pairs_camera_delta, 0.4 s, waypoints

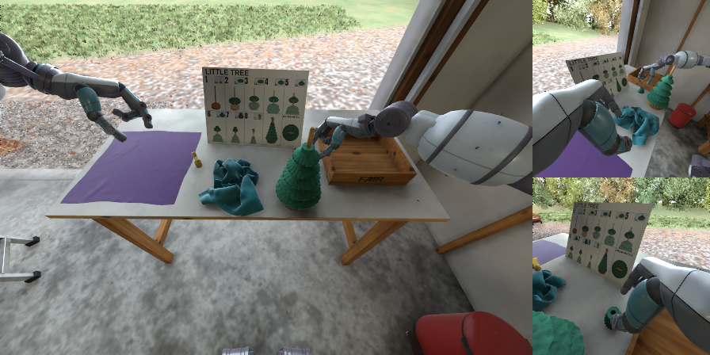R 192 -111 689, -50 63 60, -25 -77 59, 31, tips 21 22 153, 22 93 154, 8 54 93. L -355 -132 494, 48 81 34, -66 59 -47, 31, tips 21 -22 153, 22 -94 155, 9 -54 93. Base. Head 0 52. Camera 565, 0 -62 -78

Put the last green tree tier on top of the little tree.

R: position x=-17 y=+38 z=+30 rotation rx=+0.2 ry=+0.1 rz=+0.0 grip=+1 thumb thumb_x=+0 thumb_y=+0 thumb_z=+0 index index_x=+0 index_y=+0 index_z=+0 middle middle_x=+0 middle_y=+0 middle_z=+0 | L: position x=+0 y=+0 z=+1 grip=-1 thumb thumb_x=+0 thumb_y=+1 thumb_z=+0 index index_x=+0 index_y=+0 index_z=+0 middle middle_x=+0 middle_y=+0 middle_z=+0 | base forward=+0 left=+0 turn_left=+0.0
